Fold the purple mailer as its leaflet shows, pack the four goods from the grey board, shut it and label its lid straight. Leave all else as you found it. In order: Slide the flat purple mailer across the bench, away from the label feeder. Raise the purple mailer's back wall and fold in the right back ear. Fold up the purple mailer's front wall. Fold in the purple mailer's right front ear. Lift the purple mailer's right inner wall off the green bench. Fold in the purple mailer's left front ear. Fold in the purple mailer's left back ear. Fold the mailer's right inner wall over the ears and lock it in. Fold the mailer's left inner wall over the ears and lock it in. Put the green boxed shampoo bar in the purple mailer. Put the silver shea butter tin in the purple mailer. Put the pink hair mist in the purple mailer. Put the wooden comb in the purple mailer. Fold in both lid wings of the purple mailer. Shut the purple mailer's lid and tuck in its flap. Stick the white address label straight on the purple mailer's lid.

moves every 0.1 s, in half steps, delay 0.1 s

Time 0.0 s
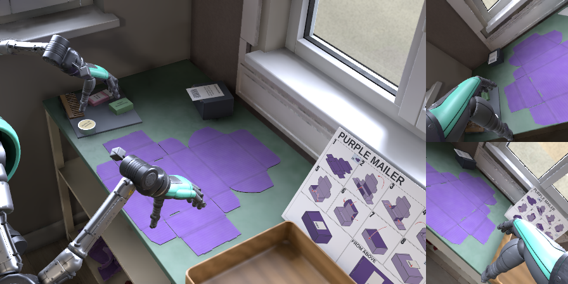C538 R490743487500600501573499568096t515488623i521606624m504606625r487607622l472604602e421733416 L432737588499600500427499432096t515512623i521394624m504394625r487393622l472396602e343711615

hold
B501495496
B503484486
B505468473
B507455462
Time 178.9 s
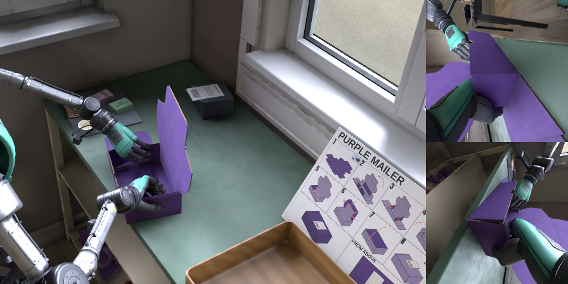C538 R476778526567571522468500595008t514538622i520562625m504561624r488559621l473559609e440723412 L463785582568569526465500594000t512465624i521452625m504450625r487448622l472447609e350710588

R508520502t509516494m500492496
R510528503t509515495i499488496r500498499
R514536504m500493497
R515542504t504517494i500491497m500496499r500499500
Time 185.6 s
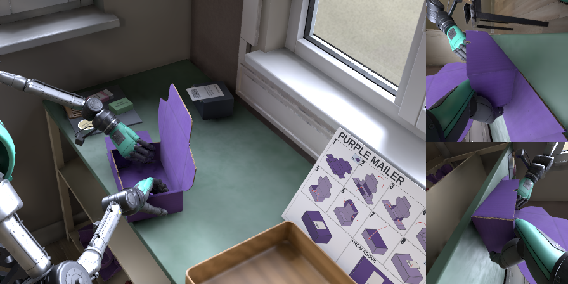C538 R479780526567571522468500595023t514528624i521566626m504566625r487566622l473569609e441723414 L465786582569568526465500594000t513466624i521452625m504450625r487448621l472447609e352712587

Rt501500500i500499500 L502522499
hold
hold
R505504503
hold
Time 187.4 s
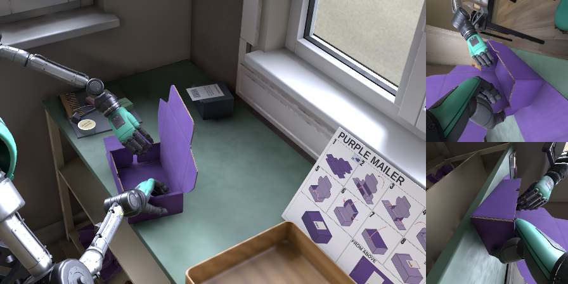C538 R480781527567571523467500594004t514538624i521557626m504558625r488558621l472557609e441723414 L461771578555582519467500595030t514479624i521433626m504434625r487434621l473433609e353695596

R485502471500472500500 L476458506490498528500t500496500i500500499m500499500
R483502462500466500500t505529486 L472470497487488524500t500497500
R485504463499468502500r501497499l500497499 L465486484485476519500
R492504475499480502500 L462494481484468514500
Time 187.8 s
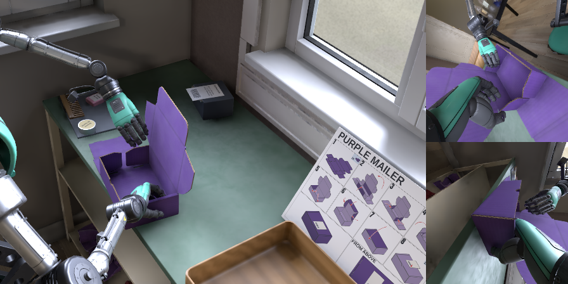C538 R477781523563570533453500588003t515538624i522557626m505557625r487558621l473557610e448715409 L455763579537592513464501593030t515476624i521431625m504431626r487430621l473429609e353688599

L460494479486466515500
R499504496 L460494479486466515500
L462494479486466515500
R499504498 L462494481484466514500
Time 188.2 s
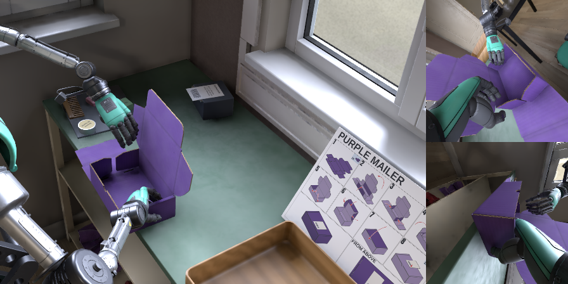C538 R476782520559571538445500584003t515538624i522557626m505557625r488557621l472556609e452709407 L446761574523597510441506580030t515476624i521431625m504431626r487430621l473428609e344683601

L462492481484468512500
L460494481484468512500
L460494481486466515500e472480503
L460494481486466515500e472480503
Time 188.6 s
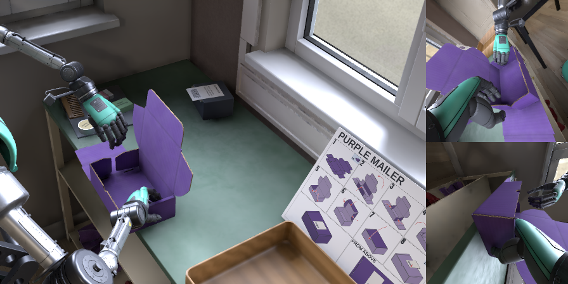C538 R476782520559571538445500584003t515538624i522557626m505557625r488557621l472556609e452709407 L438760571514599505425508566030t515476624i521431625m504431626r487430621l473428609e339681602

L463494482486468513500
L476498487489480510500
hold
Ri497483492r500499500l501498499
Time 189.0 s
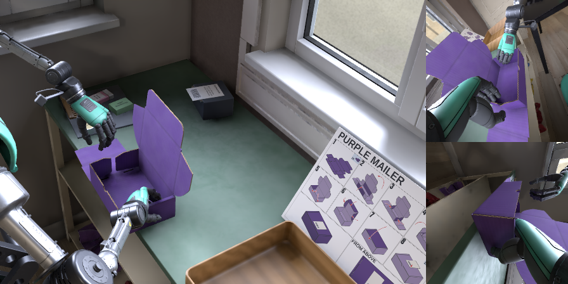C538 R476782520559571538445500584003t515538624i522557626m505557625r488557621l472556609e452709407 L431759567505600498413506548030t515476624i521431625m504431626r487430621l473428609e334678602

hold
hold
hold
Ri502483493m500492497r500498499l502499500 L498500499
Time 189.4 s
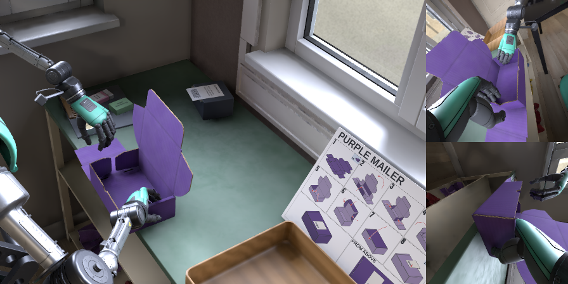C538 R476782520559571538445500584003t514538624i518557625m504557625r488557621l472555609e452709407 L431759567505600497412505548030t515476624i521431625m504431626r487430621l473428609e334678602

hold
L498500499
hold
hold
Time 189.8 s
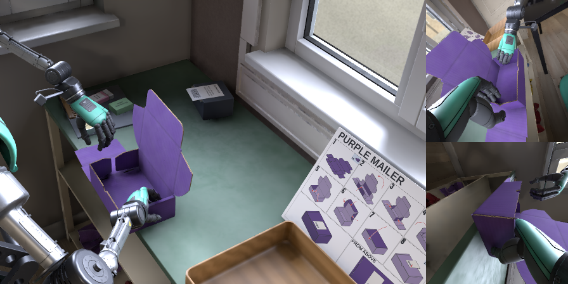C538 R476782520559571538445500584003t515538624i521557625m504557625r488557621l473556609e452709407 L430759567505600497412505548030t515476624i521431625m504431626r487430621l473428609e333678602

hold
Lt500504501i500495501m500498500r500499500
Lt500515502i500483502m500488501r500493502l500497501
Rl500498499 Lt500527501i500471501m500476502r500481503l499490501
Lt500530498i500472498m500473501r500473501l499477498
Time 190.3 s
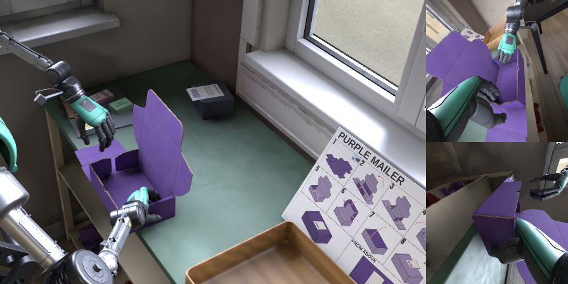C538 R476782520559571538445500584003t515538624i521557625m504557625r488557621l473556609e452709407 L430759567505600497412505548049t515485626i521419627m504423626r487426623l473426610e333678602

Lt500522496i500481496m500475498r501476500l500477495
Lt500512497r500481497l501481493
Ll500489495
Lr500495498
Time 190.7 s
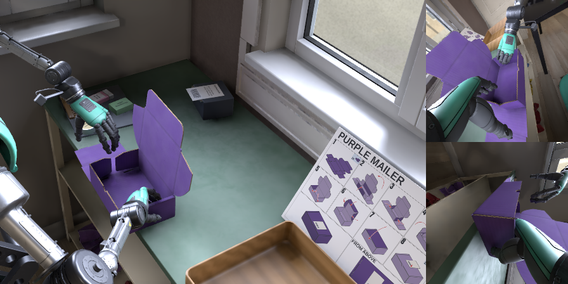C538 R476782520559571538445500584003t515538624i521557625m504557625r488557621l472556609e452709407 L430759567505600497412505548096t515512623i521399626m504395625r487396623l473400604e333678602

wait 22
R500500500
hold
hold
hold
Rt502518493i499490496m500495498r500499500l500499500 Lt500491502i500502500m500505500r500505500l500503502
Rt500503499i500498499m500499499r500499500l500499500 Lt500485502i500507500m500511500r500511500l500507504
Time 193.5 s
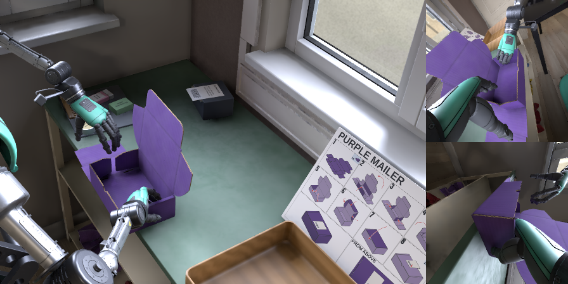C538 R476782520559571538445500584003t515538624i521557625m504557625r488557621l472556609e452709407 L430759567505600497412505548096t515513623i521398626m504394625r487393621l472396602e333678602

Rt500499500i500501500m500501500r500501500l500501500 Lt500485501i500508499m500513500r500512500l500508504
Rt500499500i500501500m500502500r500502500l500502500 Lt500494500i500506499m500512500r500511500l501509504
Rt500499500i500502500m500502500r500503500l500503500 Lt500498499i500501499m500505500r500505500l500503501
Rt500498500i500503500m500503500r500503500l500503500 Lt500499500m501500500r500504500l500502501
